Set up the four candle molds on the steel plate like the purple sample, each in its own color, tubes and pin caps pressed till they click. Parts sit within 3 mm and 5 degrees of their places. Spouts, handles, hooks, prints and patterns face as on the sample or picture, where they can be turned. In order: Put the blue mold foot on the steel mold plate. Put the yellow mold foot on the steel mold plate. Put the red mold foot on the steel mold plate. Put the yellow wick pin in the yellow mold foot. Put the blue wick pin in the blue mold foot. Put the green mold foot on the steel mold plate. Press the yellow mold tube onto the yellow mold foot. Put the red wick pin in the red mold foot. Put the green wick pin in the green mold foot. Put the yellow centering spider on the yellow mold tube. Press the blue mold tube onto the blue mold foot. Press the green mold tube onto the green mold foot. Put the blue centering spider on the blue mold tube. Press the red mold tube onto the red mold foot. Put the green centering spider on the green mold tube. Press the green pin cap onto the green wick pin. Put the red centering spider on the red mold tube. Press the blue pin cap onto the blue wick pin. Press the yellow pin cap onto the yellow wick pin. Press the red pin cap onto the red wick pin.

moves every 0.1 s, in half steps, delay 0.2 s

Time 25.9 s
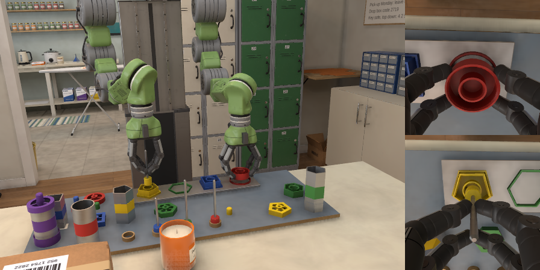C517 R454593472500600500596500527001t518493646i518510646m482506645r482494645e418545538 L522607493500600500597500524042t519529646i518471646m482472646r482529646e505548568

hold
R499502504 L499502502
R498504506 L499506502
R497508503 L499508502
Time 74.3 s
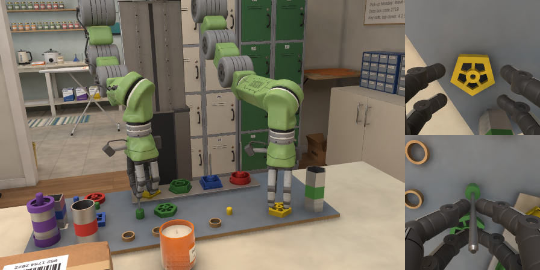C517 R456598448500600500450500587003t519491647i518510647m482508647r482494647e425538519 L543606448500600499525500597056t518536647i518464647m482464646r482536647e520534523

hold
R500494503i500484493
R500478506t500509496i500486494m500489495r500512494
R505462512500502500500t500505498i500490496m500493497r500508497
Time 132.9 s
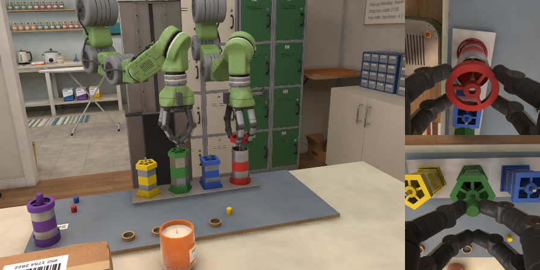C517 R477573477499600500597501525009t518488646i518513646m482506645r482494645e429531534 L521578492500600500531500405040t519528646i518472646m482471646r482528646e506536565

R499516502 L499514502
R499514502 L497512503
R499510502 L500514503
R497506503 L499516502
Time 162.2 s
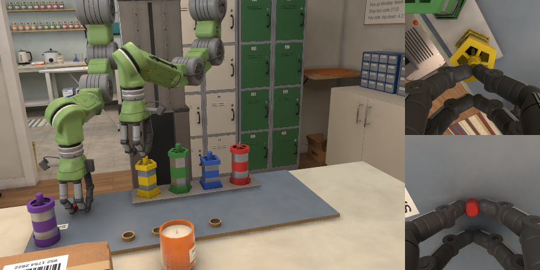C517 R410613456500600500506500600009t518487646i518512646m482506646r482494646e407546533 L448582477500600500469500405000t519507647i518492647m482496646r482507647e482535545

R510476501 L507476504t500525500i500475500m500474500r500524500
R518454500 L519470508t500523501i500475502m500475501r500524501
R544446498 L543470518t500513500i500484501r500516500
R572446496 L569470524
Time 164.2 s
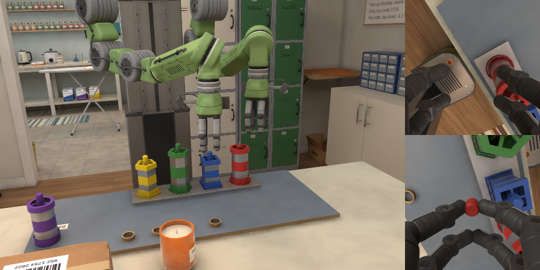C517 R502578473499600500506500600009t518487646i518512646m482506646r482494646e444528524 L539575507499600500469499405049t519532647i518467647m482468647r482533647e506533574

R578490566 L599498535
R563492559t500511495i500487495 L585498530
R542494541 L556498521
R522496524 L529498512
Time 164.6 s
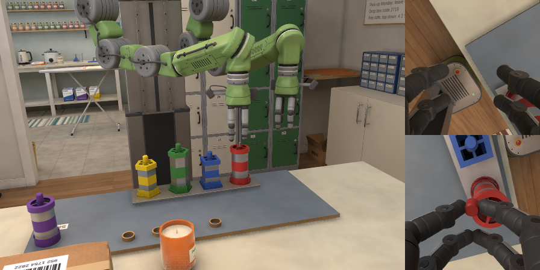C517 R519575486499600500506500600009t518487646i518512646m482506646r482494646e456524528 L559575513499600500469499405049t519532647i518467647m482468647r482533647e513531571

R507498511e507496501 L510498506e510512495
hold
hold
hold
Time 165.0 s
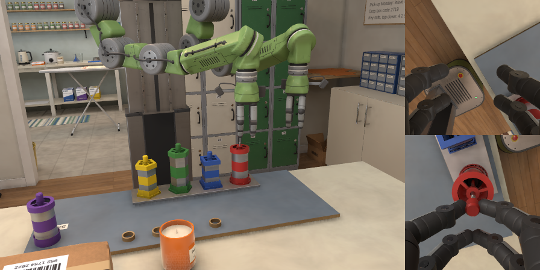C517 R526575492500600500506500600009t518488646i518513646m482506646r482494646e459523530 L568575516500600500469500405049t519532647i518467647m482468647r482533647e516531570

hold
hold
R496498502 L496498502
R493498502 L494498500
hold
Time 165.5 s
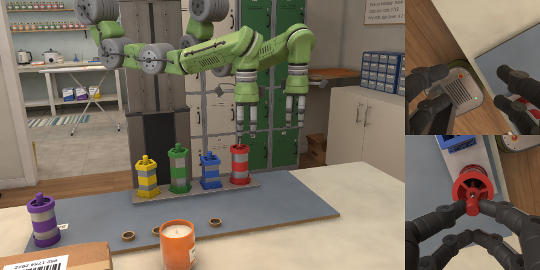C517 R526575492500600500506500600009t518488646i518513646m482506646r482494646e459523530 L568575516500600500469500405049t519532647i518467647m482468647r482533647e516532570

hold
hold
hold
R496506502
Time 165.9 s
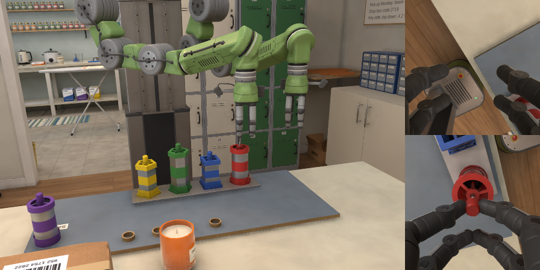C517 R525575492500600500506500600009t518488646i518513646m482506646r482494646e459523530 L568575516500600500469500405049t519532647i518467647m482468647r482533647e516532570

R496512502
R496518502 L496498502
R497520500
R497520500
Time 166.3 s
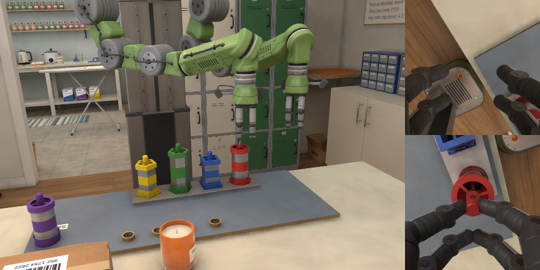C517 R525577492500600500506500600009t518488646i518513646m482506646r482494646e459524530 L568575516500600500469500405049t519532647i518467647m482468647r482533647e516532570

R499516502
R497514503
R497510503
hold
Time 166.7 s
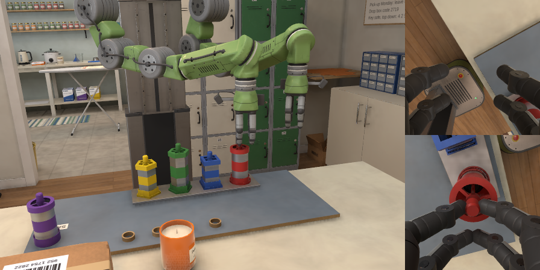C517 R525581492500600500506500600009t518488646i518513646m482506646r482494646e459526530 L568575516500600500469500405049t519532647i518467647m482468647r482533647e516532570

hold
R496500502
hold
hold
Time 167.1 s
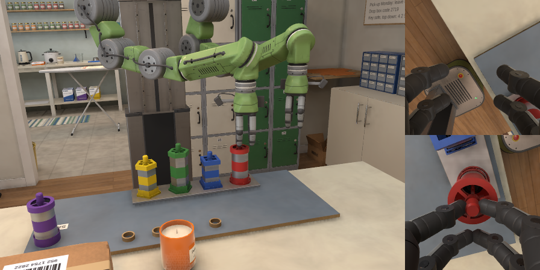C517 R525582492500600500506500600009t518488646i518513646m482506646r482494646e459527530 L568575516500600500469500405049t519532647i518467647m482468647r482533647e516532570

hold
R497500500
hold
hold
R496500502
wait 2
Rt500505498i500493497m500493497r500507497
Rt500500501i500499500m500499500r500501500
R497498500t500499500i500501500m500501500r500499500
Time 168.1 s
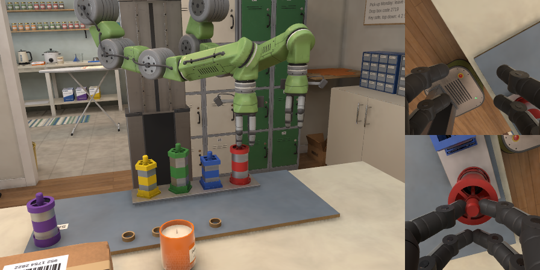C517 R525582492500600500506500600009t518488646i518513646m482506646r482494646e459527530 L568575516500600500469500405049t519532647i518467647m482468647r482533647e516532570

R497496500t500499500i500501500m500502500r500498500
Rt500498499i500502500m500502499r500498499
R497496503t500497500i500502500m500502500r500498500
R497494503t500495500i500504500m500509500r500491500
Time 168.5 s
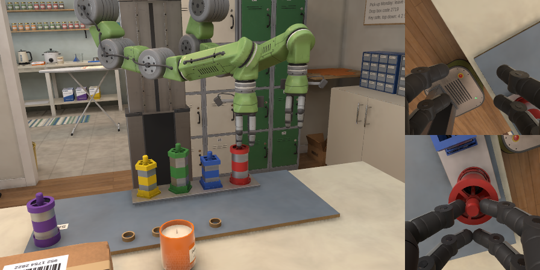C517 R525582492500600500506500600013t518486646i518515647m482507646r482492646e459527530 L568575516500600500469500405049t519532647i518467647m482468647r482533647e516532570

R497492503t500497501i500503500m500509501r500491501
R499486502i500501500
R499478502
R497476503m500502500
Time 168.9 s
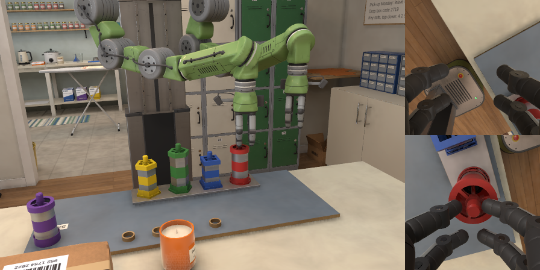C517 R525582492500600500506500600020t518482646i518518647m482512646r482487646e458527531 L568575516500600500469500405049t519532647i518467647m482468647r482533647e516532570

R496482502r500499500
R496490502
R497494500
hold
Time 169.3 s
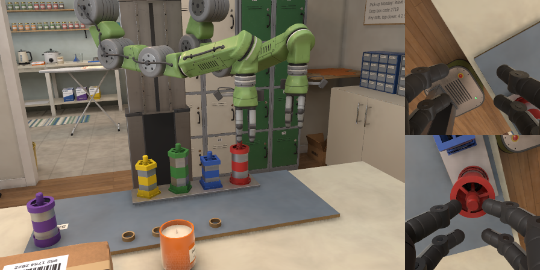C517 R525578492500600500506500600021t518482647i518518647m482518647r482483646e459525530 L568575516500600500469500405049t519532647i518467647m482468647r482533647e516532570

hold
R499500504499500502500t500504500i500497500m500497500r500502500
R502500504t500506500i500495500m500495500r500505500
R502502504t500506500i500495500
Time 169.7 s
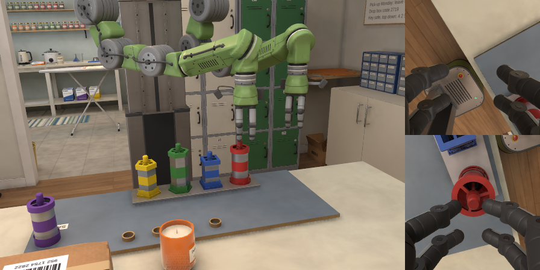C517 R525577492500600500506500600020t518482647i518518647m482518647r482482646e459524530 L568575516500600500469500405049t519532647i518467647m482468647r482533647e516532570

Rt500506500i500495500m500495500r500505500
R497500503t500506500i500495500m500495500r500505500
R496502502t500506500i500495500m500495500r500505500
R496504502t500505500i500495500m500495500r500505500
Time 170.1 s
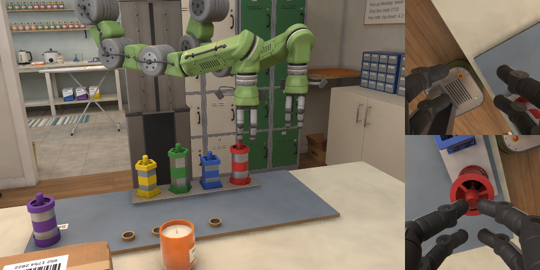C517 R526577492499600500506500600006t518490647i518512647m482512647r482488647e459524531 L568575516500600500469500405049t519532647i518467647m482468647r482533647e516532570

R496508502i500495500m500495500r500505500
R497514503t500502499i500498499m500499499r500501499
R495524503t500506497i500492496m500494497r500506497
R493534502t500507497i500491496m500493496r500507496
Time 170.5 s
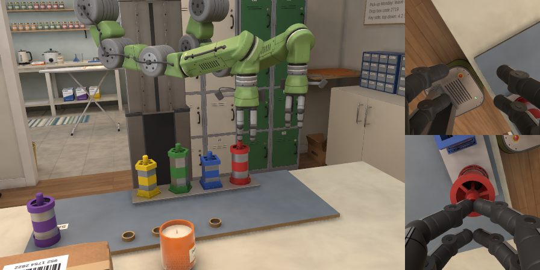C517 R526578492500600499506501600000t518494647i518509647m482507647r482493647e459525531 L568575516500600500469500405049t519532647i518467647m482468647r482533647e516532570

R493542502
R492546503
R490550505
R489550504
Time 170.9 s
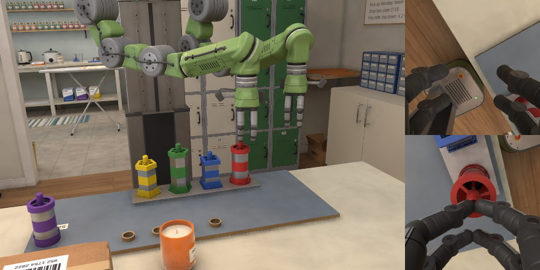C517 R526579492500600499506501600000t518496646i518510646m482506646r482494645e460525530 L567574517500600500469500405049t519532647i518467647m482468647r482533647e516532570

R489548504
R490536502
R490524502
R493512502
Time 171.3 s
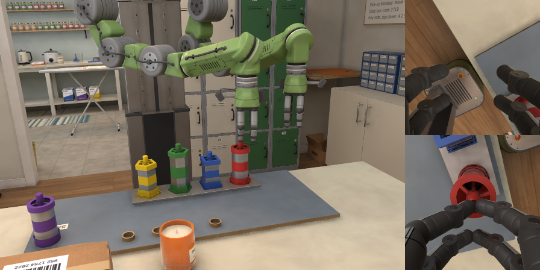C517 R526579492499600498506502600000t518496646i518511646m482506646r482494645e460525530 L567574517500600500469500405049t519532647i518467647m482468647r482533647e516532570

R494504500
R493502502
hold
hold
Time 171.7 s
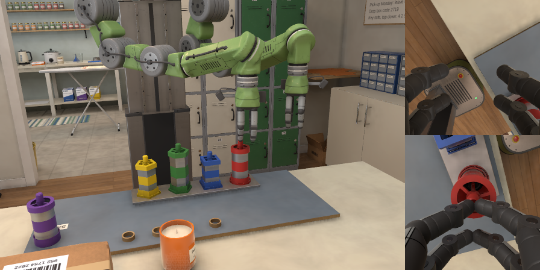C517 R526579492499600500506500600000t518496647i518510647m482506646r482494645e460524530 L568575516500600500469500405049t519532647i518467647m482468647r482533647e516532570

hold
R497504503
Rt500505497
R497496500t500497499i500498498m500502499r500498499
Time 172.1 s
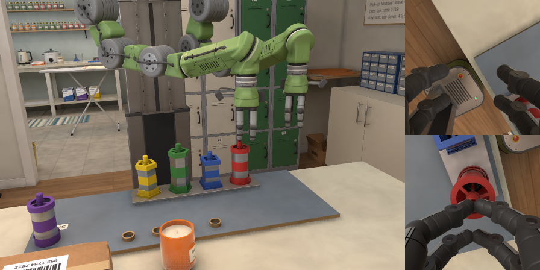C517 R526578492499600499506501600000t518496647i518509647m482506646r482494645e459525531 L568574516500600500469500405049t519532647i518467647m482468647r482533647e516532570

R496486502t500483501i500512500m500516501r500484501
R495476503t500474500i500523500m500525501r500475501
R489472509t500478500i500522501m500522501r500478501
R474478525i500514500
R456488539
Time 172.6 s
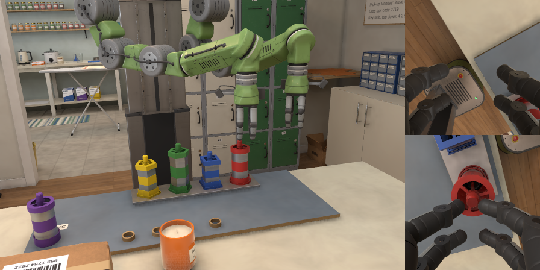C517 R526576492499600500506500600023t518480647i518519646m482519646r482481646e459524531 L568575516500600500469500405049t519532647i518467647m482468647r482533647e516532570

R436496553
R423500566
R416504573
R415506575
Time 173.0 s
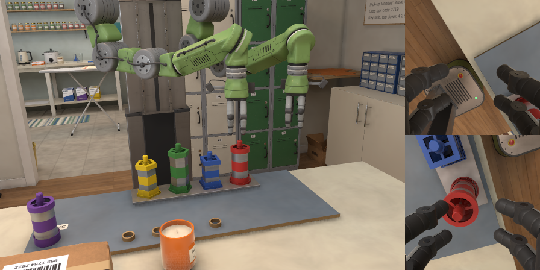C517 R519573498500600499506501600048t518468646i518532647m482532646r482468646e451528536 L568575516500600500469500405049t519532647i518467647m482468647r482533647e516532570

R422506567
R432504558
R452504541
R471502525
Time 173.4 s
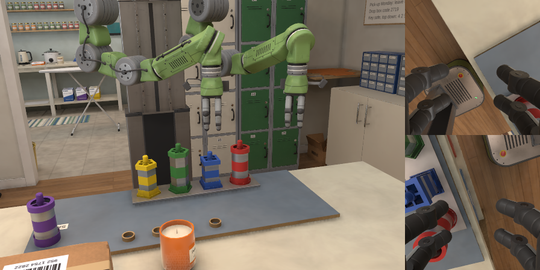C517 R500574514501600499506501600049t518468646i518532647m482532646r482468646e434534548 L568575516500600500469500405049t519532647i518467647m482468647r482533647e516532570

hold
R495502503
hold
R497500503
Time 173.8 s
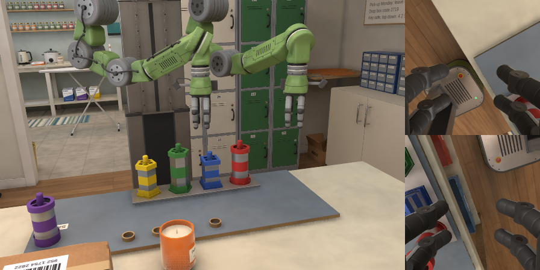C517 R493574520500600499506501600049t518468646i518532647m482532646r482468646e427535552 L568575516500600500469500405049t519532647i518467647m482468647r482533647e516532570

hold
hold
hold
hold
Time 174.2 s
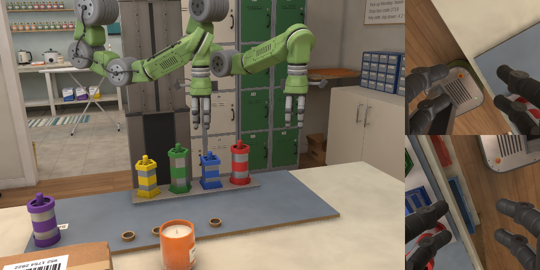C517 R493575520499600500506500600049t518468646i518532647m482532646r482468646e427535552 L568575516500600500469500405049t519532647i518467647m482468647r482533647e516532570

hold
hold
hold
hold
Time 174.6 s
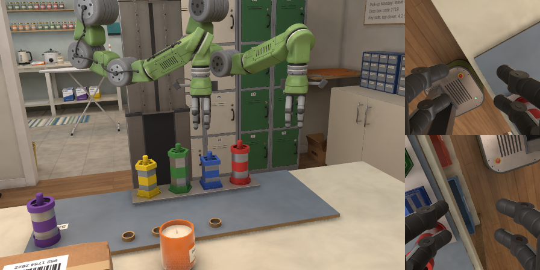C517 R493574520499600500506500600049t518468646i518532647m482532646r482468646e427535551 L568575516500600500469500405049t519532647i518467647m482468647r482533647e516532570

done
